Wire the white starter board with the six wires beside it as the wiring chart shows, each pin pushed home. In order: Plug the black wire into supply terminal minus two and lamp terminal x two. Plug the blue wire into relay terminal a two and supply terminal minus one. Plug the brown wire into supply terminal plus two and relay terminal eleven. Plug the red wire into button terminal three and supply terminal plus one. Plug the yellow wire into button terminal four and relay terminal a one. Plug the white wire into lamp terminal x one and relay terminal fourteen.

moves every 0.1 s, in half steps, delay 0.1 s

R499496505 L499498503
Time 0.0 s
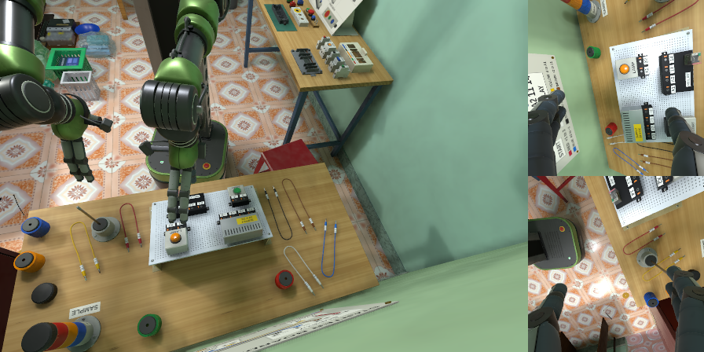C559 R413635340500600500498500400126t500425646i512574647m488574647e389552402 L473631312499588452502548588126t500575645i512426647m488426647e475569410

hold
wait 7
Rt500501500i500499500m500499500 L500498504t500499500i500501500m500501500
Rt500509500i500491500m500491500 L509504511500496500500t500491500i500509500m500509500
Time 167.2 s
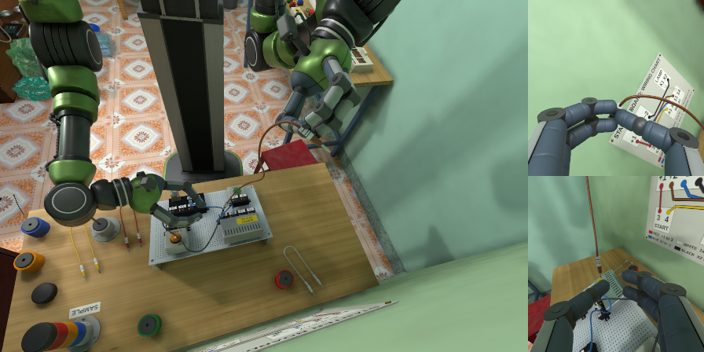C559 R479638306592535484483501401016t500483646i512516647m488516646e406592378 L521555299479510403448583520000t500508630i512492631m488495630e515596405

hold
hold
hold
hold
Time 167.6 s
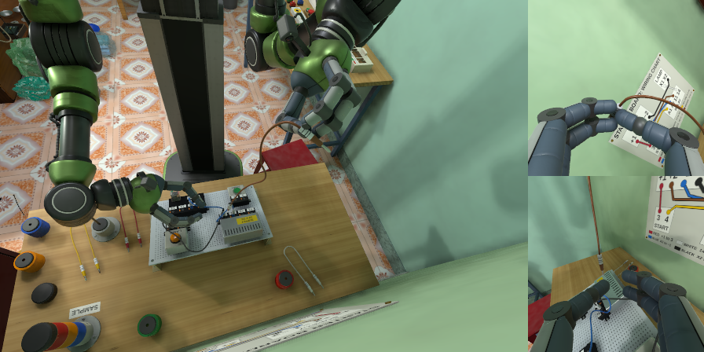C559 R479638306592535484483501401016t500483646i512516647m488516646e406592378 L521555299479511403448583520000t500508629i512492631m488495630e515596405

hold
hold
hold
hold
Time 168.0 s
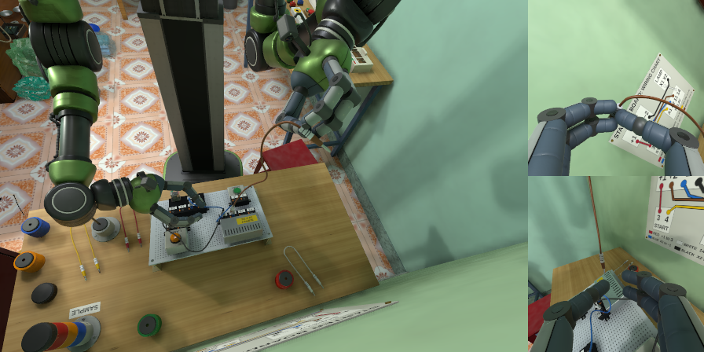C559 R479638306592535484483501401016t500483646i512516647m488516646e406592378 L521555299479511403448583520000t500508630i512492631m488495630e515596405

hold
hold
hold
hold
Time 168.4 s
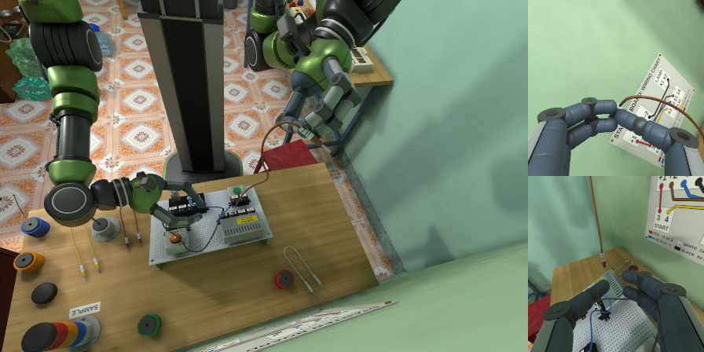C559 R479638306592535484483501401016t500483646i512516647m488516646e406592378 L521555299479511403448583520000t500508630i512492631m488495630e515596405

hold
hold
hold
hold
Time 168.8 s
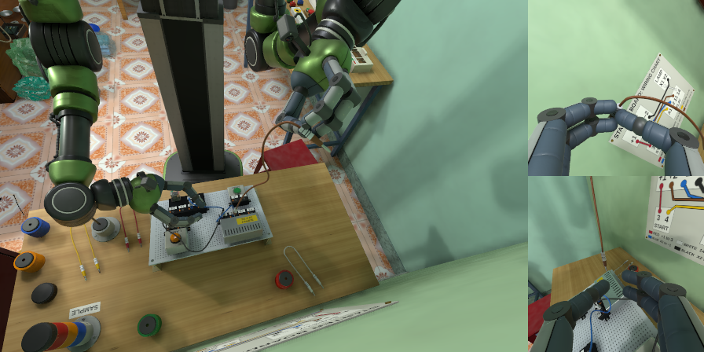C559 R479638306592535484483501401016t500483646i512516647m488516646e406592378 L521555299479511403448583520000t500508630i512492631m488495630e515596405

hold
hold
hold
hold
